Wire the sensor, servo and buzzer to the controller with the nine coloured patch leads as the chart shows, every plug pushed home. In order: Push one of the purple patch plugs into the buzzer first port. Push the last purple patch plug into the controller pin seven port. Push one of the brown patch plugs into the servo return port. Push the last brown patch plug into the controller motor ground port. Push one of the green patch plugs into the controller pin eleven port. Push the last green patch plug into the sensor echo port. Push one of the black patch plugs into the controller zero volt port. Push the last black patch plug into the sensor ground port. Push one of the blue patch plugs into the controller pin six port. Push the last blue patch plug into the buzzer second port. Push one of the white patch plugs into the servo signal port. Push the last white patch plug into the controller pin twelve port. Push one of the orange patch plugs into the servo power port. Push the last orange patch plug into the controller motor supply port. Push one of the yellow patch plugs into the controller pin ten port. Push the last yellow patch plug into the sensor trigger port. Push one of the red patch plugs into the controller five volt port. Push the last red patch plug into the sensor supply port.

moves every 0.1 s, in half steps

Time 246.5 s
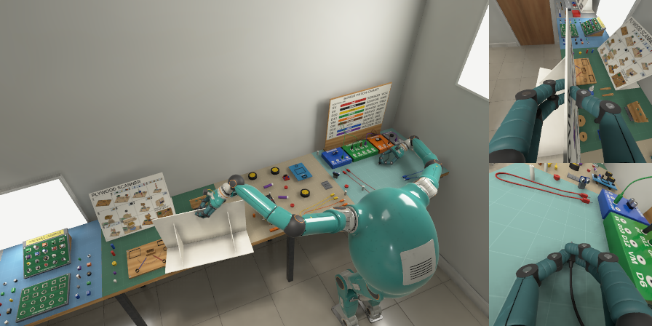C540 R706862650417551479458466584000t500491644i512500643m488512647e750824588 L426769486421560488485500599000t500505645i512489645m488493645e529760452

R496414498505504493500e536452486
R490398498508508488500i500495498m500482492e543434480
R482384501514514479500
R470378508520520474500
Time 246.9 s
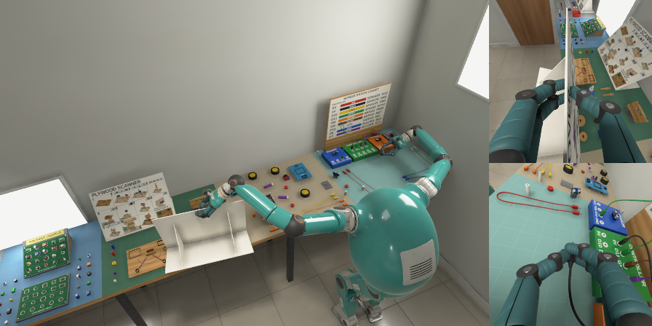C540 R704840650422561487459465584000t500492644i512499643m488512647e759811584 L427769486421560488485500599000t500505645i512489645m488493645e529760452

R462382521521522470500
R457388536521522470500
R452396549523522471500
R450402558528512472500
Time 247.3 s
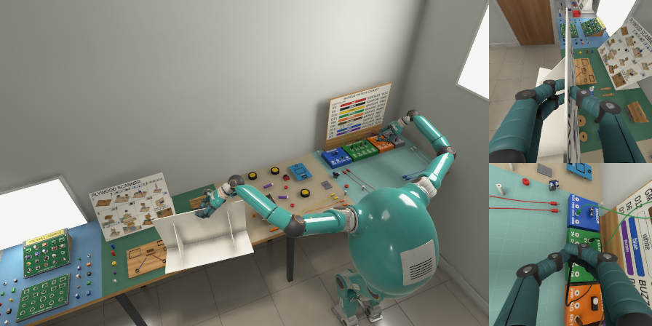C540 R695816658437577510464460584000t500492644i512499643m488512647e757797587 L426769486421560488485500599000t500505645i512489645m488493645e529760452

R449406565535494471500t500514493i500494497m500481491
R450420567543472470500t500516492i500493496m500479490
R456438564550448468500t500519490i500491495m500477489
R465458559552432471500t500521488i500489494m500474487
